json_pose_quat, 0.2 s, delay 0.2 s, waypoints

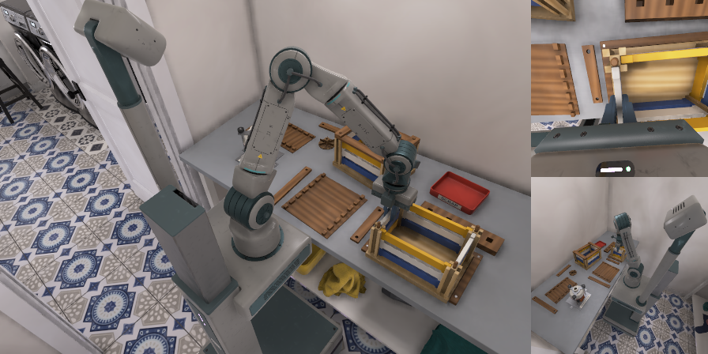R 345 -285 129, 0 0 -100, 1 -100 0, 9. Base. Camera -327 -549 975, 47 55 -69, 67 -73 -13
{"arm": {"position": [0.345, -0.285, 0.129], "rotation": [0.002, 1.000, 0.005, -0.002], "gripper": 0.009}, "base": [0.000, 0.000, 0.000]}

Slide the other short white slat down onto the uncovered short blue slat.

{"arm": {"position": [0.345, -0.285, 0.120], "rotation": [0.003, 1.000, 0.006, -0.002], "gripper": 0.000}}
